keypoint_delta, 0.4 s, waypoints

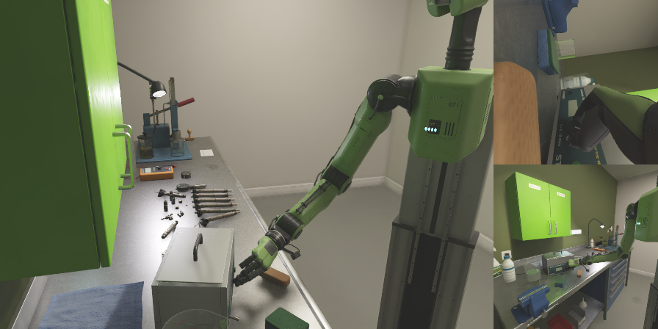R -14 640 875, -78 59 -20, -3 -35 -94, 14, tips 15 27 124, 16 66 125, 6 45 63, -10 43 56. Camera 701, 0 33 94, 100 -1 0

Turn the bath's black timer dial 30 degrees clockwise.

R503499500501502505500499496t500496500i500503500m500500501r500500500
